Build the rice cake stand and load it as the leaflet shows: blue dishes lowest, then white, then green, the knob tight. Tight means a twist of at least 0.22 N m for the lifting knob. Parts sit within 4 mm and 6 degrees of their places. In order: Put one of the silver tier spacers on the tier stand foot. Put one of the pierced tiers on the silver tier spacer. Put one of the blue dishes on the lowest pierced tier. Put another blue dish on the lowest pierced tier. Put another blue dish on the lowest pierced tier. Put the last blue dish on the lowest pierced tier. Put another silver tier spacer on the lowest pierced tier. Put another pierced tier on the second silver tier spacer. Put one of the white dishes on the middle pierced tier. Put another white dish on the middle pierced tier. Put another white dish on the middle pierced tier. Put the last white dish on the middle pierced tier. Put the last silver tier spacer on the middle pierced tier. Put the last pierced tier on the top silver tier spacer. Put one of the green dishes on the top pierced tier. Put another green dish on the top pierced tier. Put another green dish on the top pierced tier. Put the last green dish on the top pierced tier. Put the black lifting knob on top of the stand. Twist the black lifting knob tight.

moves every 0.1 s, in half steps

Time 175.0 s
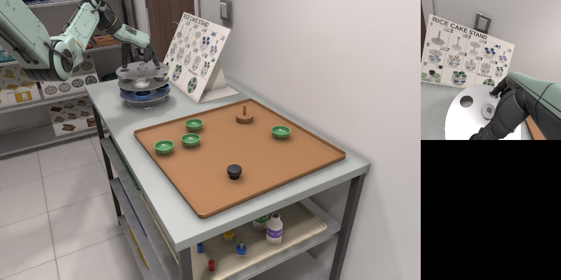C531 R432596565497597525600500509070t520494649i520615651m508552582r487549573e396559460

R500492500m500500506r500500506
R500498500m500501504
Ri500504499m500501503r500500502
hold
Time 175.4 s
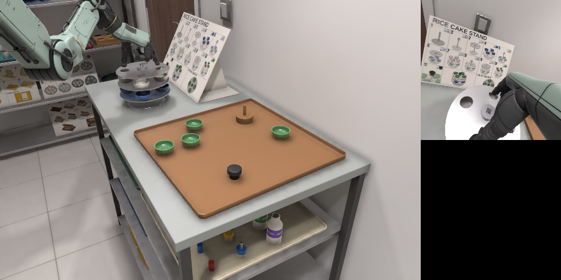C531 R432595565497597525600500509073t520493649i519617651m508553589r487549579e396559460

hold
hold
hold
R510490487t500502500i500499500
R521482472t500506500i500495500
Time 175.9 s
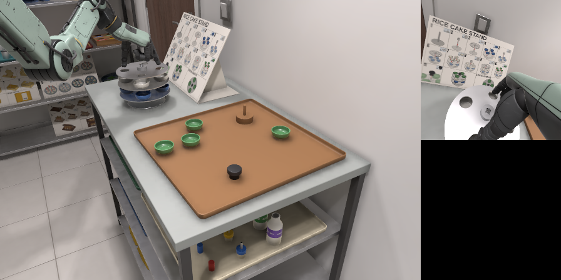C531 R433595564497597524600500509073t520494649i519619650m508553589r487549579e397560459

R540484451t500509500i500492500
R557490430t500509499i500490499
R566496420t500505501i500495501m500500499
R568502416t500498500i500501500m500500501
